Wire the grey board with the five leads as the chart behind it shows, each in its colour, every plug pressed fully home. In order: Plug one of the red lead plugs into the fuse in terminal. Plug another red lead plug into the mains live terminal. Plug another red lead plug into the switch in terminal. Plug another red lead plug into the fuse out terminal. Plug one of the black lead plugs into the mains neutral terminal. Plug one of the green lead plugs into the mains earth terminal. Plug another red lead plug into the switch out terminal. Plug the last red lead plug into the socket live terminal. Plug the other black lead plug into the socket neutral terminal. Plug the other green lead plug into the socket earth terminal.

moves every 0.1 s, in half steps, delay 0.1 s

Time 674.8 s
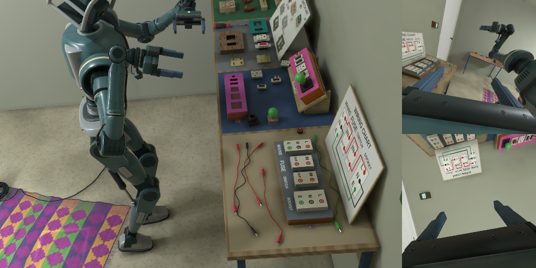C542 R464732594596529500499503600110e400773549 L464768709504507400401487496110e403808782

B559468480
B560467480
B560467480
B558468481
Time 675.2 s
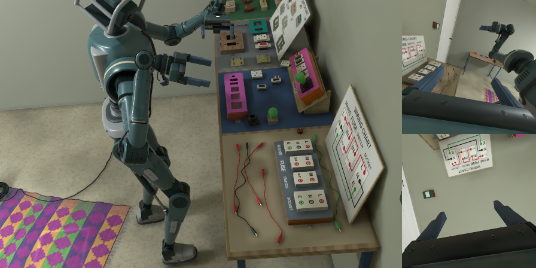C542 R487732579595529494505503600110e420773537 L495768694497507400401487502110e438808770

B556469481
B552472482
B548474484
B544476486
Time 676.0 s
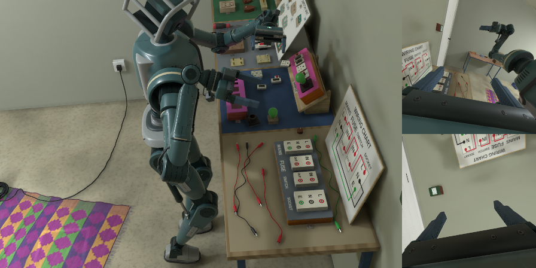C542 R524732550594529484515503599110e452773516 L542768664487507401402487512110e493808746

B511494496
hold
hold
hold
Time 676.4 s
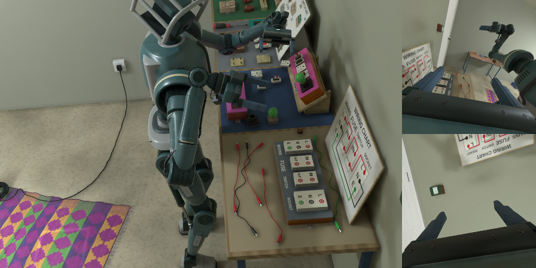C542 R528732546594529483517503599110e456773513 L548768660486507401402487513110e500808742

hold
hold
hold
hold
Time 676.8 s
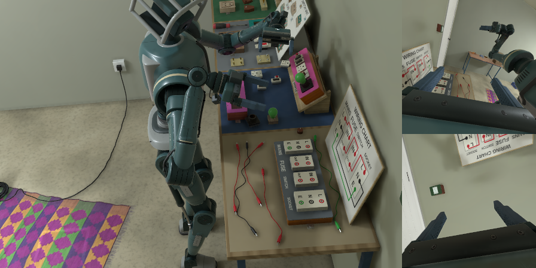C542 R527732547594529483517503599110e456773513 L547768660486507401402487513110e500808743

hold
R501500501500498500500
R504502507500496500500
R509504513499492501500
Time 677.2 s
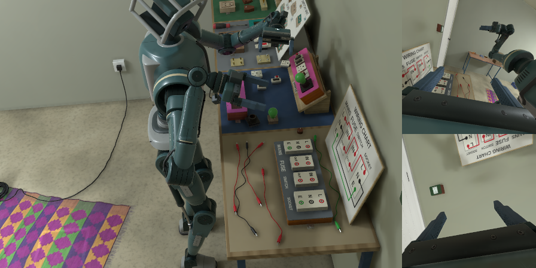C542 R527732547594529484516503599110e456773513 L547768660486507401402487513110e500808743

R513504520500486503500
R517504528500482503500
R518506535499478501500
R519508542500474503500
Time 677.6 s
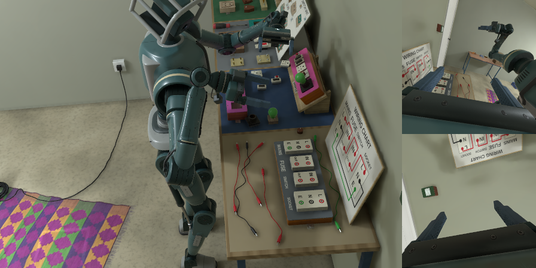C542 R530732552595531493506504600110e456773513 L547768660486507401402487513110e500808743

R520508549500470503500e511502501
R521508556501466501500e515504502
R521506562504462502500
R519506566507460499500
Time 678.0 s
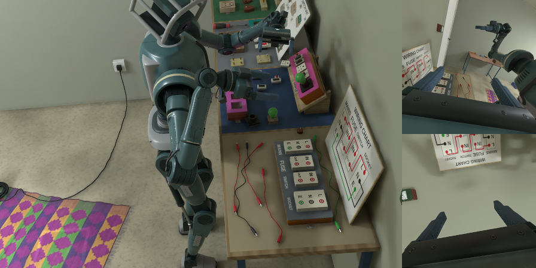C542 R534734563594532514484504599110e458773513 L547768660486507401402487513110e500808743

R515502567510460496500
R512498570513460496500e511504501
R511490569517458495500e514504501
R508484566520460493500e511502501
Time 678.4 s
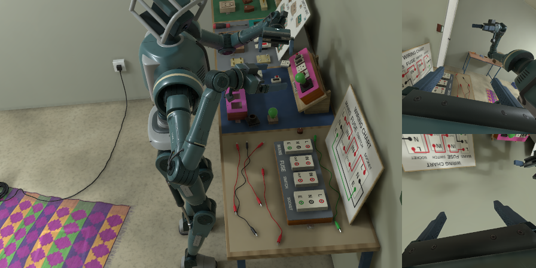C542 R538735578585529545454497589110e460773513 L547768660486507401402487513110e500808743

R508478560526462490500e513504502
R509472551532466490500e513504502
R515466540536472489500e513502502
R520462528542478489500e510502502
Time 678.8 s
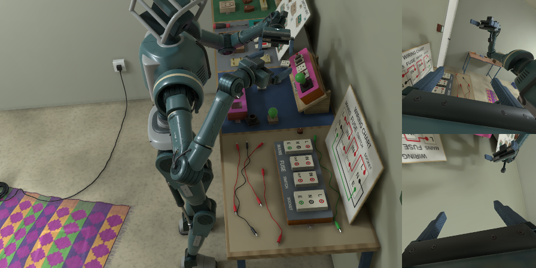C542 R539730592569513572430485570110e462773513 L547768660486507401402487513110e500808743

R529460511544486490500
R540460496544494490500e513498502
R543462488535504485500e507482499
R539466486518516478500e495456494
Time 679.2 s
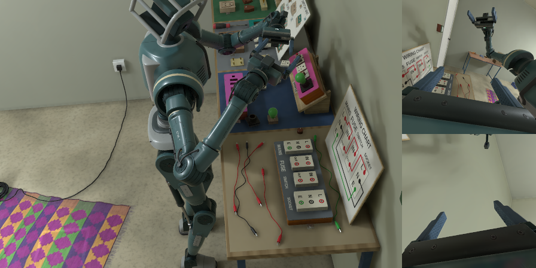C542 R546721595559483579420470553110e465773514 L547768660486507401402487513110e500808743

R535472482504528475500e481434491
R539480465494540476500
R547492444490552480500e470426497
R549504420486562488500e464428502
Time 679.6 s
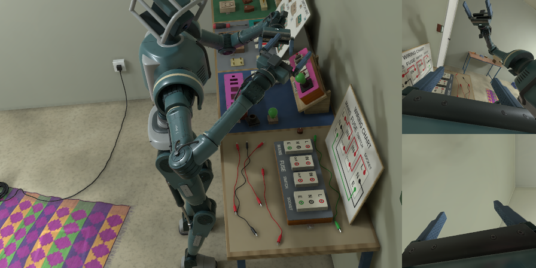C542 R554715590569467565428480566110e461761512 L547768660486507401402487513110e500808743

R556544398495564507500e466444504
R561628415528540537500e491488502
R556704463568510560500e519536497
R537734505589496568500
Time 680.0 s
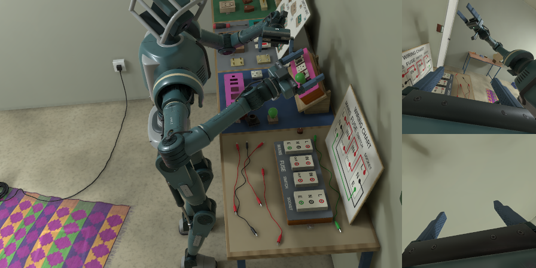C542 R567728573591473532461473588110e456751512 L547768660486507401402487513110e500808743

R513726520590500564500
R499680511575514553500
R499630496552524542500e525546504
R497608494536528540500e529532506
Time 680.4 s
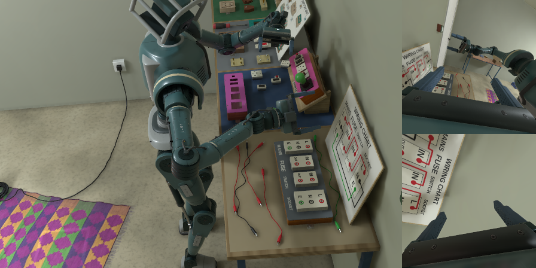C542 R572774574598503521491414551110e462765512 L547768660486507401402487513110e500808743

R491602502528528540500e538528509
R482608510522524542500e540526512
R472606514516522542500e538524512
R462604518509520543500e540516512
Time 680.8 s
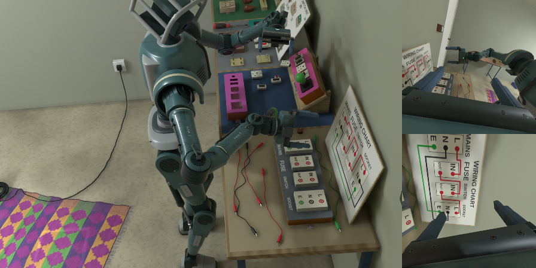C542 R570798575595530505528408528110e470772514 L547768660486507401402487513110e500808743

R455596522503516543500e543512515
R448588520498514542500e543508515
R443582514492512542500e543502515
R440570508488510540500e542500516
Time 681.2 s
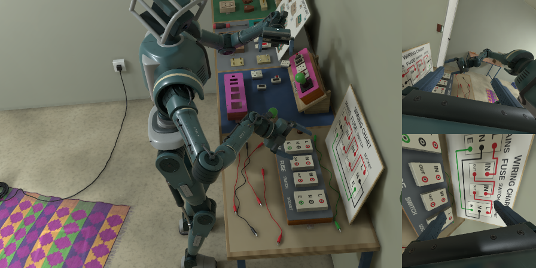C542 R560820579580559494559422520110e479775517 L547768660486507401402487513110e500808743

R436560501484510539500e542494516
R435550494481508536500e539490516
R438540488479508533500e537488515
R442530480476506530500e535484515
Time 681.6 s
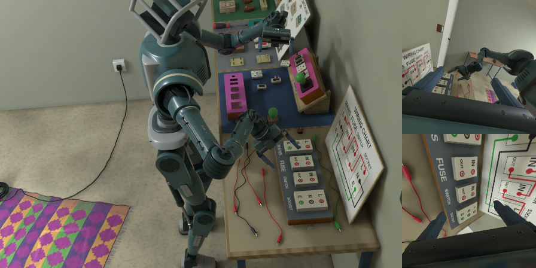C542 R546833579559578480580445523110e488774521 L547768660486507401402487513110e500808743

R443520476474506528500e533484516
R448512472475506526500e529484514
R453504469473504524500e528484516
R458500468473502521500e525480513
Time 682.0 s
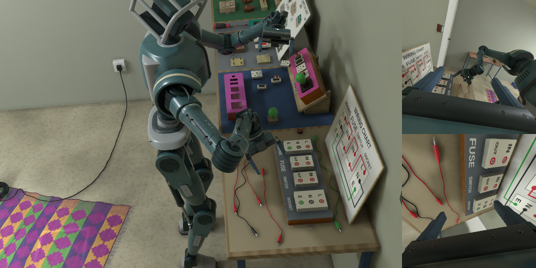C542 R534838573541583462591469528110e495770524 L547768660486507401402487513110e500808743

R463496468475502517500e523480514
R468492470478504514500e518484511
R473490473480504513500e515486508
R477488475481502512500e512488508
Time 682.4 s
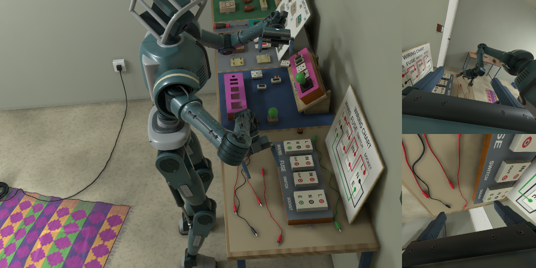C542 R525838566529578445594487531110e500766527 L547768660486507401402487513110e500808743

R481488479484502509500e510488505
R485490484487502506500e508494506
R491494487491502505500e506492503
R493496490493502504500
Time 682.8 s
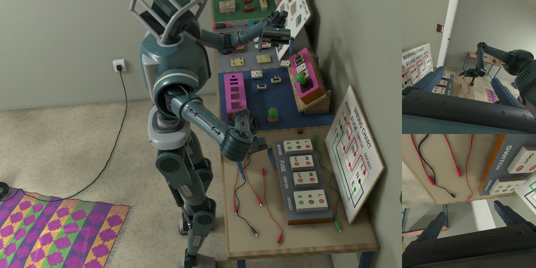C542 R521835561523572435595497531110e502764528 L547768660486507401402487513110e500807743

hold
hold
hold
R494518505500498500460
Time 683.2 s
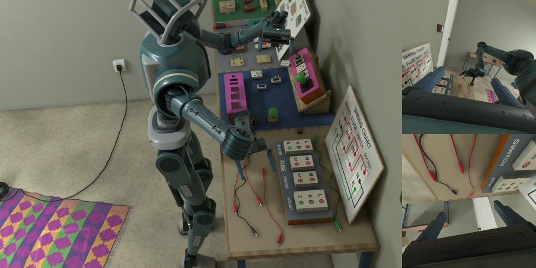C542 R520834559521571432595500530110e502763529 L547768660486507401402487513110e500807743

R491536508500498500460
R491548505500500500460
R496554501500500500460
R497556500500498500460
